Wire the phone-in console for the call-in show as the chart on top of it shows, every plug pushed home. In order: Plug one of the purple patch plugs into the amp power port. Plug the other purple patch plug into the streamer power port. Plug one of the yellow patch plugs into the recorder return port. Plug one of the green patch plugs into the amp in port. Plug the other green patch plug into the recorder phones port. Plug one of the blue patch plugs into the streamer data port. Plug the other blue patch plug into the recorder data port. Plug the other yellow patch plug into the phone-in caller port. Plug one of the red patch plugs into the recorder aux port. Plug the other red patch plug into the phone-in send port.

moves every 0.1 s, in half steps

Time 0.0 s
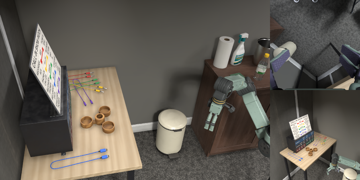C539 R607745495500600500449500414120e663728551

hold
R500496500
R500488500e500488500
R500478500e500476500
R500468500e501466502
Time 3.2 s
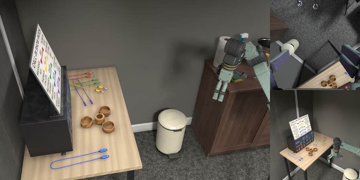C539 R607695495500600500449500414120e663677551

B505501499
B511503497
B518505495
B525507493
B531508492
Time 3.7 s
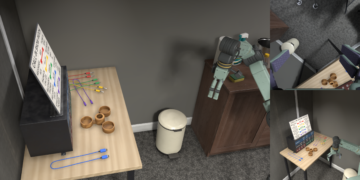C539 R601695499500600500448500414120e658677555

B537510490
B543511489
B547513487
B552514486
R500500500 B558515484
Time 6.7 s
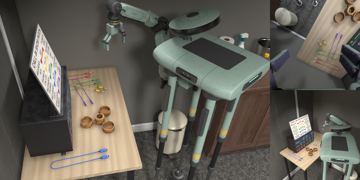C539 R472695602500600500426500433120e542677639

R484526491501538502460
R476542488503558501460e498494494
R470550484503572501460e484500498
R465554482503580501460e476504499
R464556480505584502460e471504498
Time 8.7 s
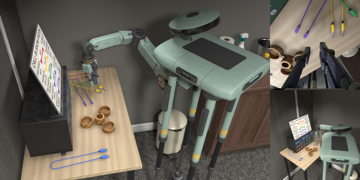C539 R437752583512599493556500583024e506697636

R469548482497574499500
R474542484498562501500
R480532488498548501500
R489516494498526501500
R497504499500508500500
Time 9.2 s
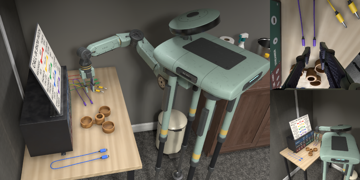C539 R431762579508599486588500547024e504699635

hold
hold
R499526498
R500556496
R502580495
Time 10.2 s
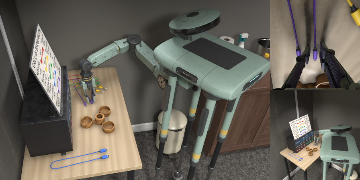C539 R431782578507599487588500547024e501707636

hold
R500508500498500501476
hold
hold
hold
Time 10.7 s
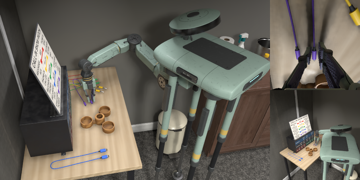C539 R432782578507599487589499546013e501707636

hold
hold
hold
hold
hold
hold
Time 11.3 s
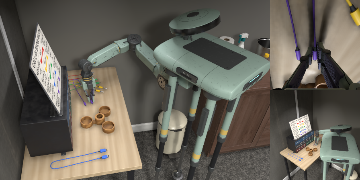C539 R432782578507599487589500546011e501707636

R496482501
R500458500498498501500
R520440479500494500500
R542438453500488500500
R560450429500484500500
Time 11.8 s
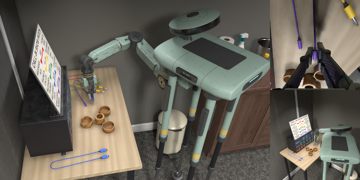C539 R435771574507599486586501550011e503702635

R571462414499480498500e496496495
R576470409499478498500e484514493
R579472406499478498500e479504485
R579472406499480498500e477486475
R577472407499480498500e465502471
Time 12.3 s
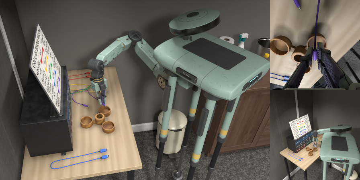C539 R453763552509599488577500564011e500699632

R575472408499478498500e454516467
R572474411499476498500e456502459
R564476417499468498500e456490449
R550480426499454498500e452496444
R523488450499438498500
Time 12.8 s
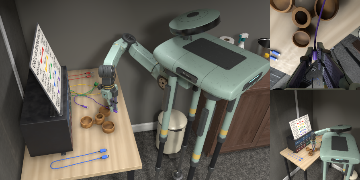C539 R473756527513599492554500584011e488699620

R500496472499426498500
R479502491499420498500
R470506499499418498500e474522472
R465508503500416500500e478516472
R467508504501418502500e479520474
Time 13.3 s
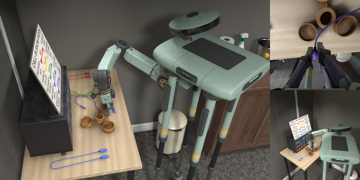C539 R468756524517599503484500599011e479705610

R465508505501416502500e482512477
R465506505500418500500e491490478
R465506505500416500500e493492481
R467506504500418500500e494494485
R465506503500418500500e493502488
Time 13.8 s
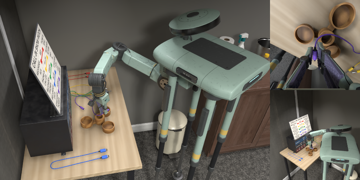C539 R459758525510599513420500560011e476705604

R465506503501418502500e501484491
R465508505501416502500e503486497
R465506505500416500500
R465506503500418500500
R465506503500418500500
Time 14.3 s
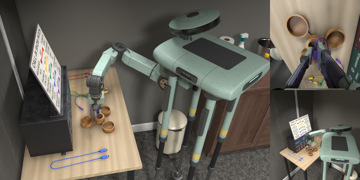C539 R450760527498599517401500488011e476705603

R467506503500418500500
R467508503498416501500
R465508503498416501500
R465506503500418500500
R467506503500418500500
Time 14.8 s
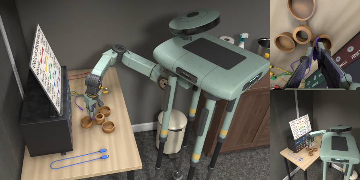C539 R440762527487599510437500422011e476711607

R467506503501418502500
R467508503501418502500
R466510501500420500500
R463520500500430500500
R461530500500442500500
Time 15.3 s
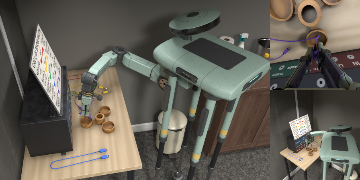C539 R431765528484599499505500400011e477716610

R464540497501464502500
R470544495501484502500
R483530496
hold
hold
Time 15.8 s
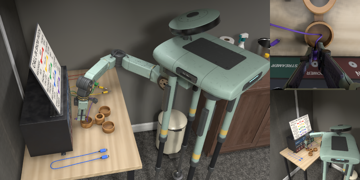C539 R425772527483599497521501402011e475721609

hold
hold
hold
hold
hold
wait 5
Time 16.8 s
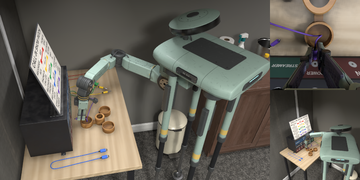C539 R425772527483599497521501402011e475721609

hold
hold
hold
hold
R491504499500494496500
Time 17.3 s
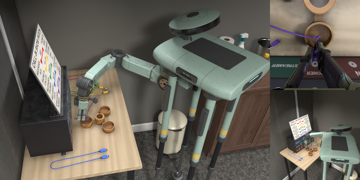C539 R425772527483599497521501402011e475721609

R482508498500490494500
R481508497500492496500
R486502497
R488498498
R488500498
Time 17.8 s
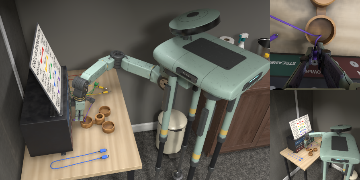C539 R421773526487599497526500403011e474722607

R488500496500500500500
R488500496
R486498497498500505500
R483498496497500510500
R479498496497500510500
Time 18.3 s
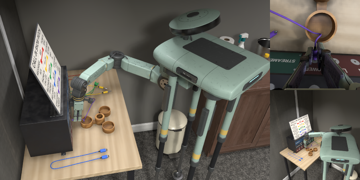C539 R419773526486599496526500404011e474722606

R476498494
R481500497
R484500498
R489500500
R494500500
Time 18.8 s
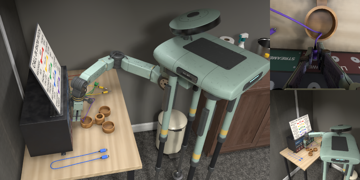C539 R418773525483598496526500404010e474722606

R498500501500500500500
R501500502
hold
hold
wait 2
R503500501499502498513
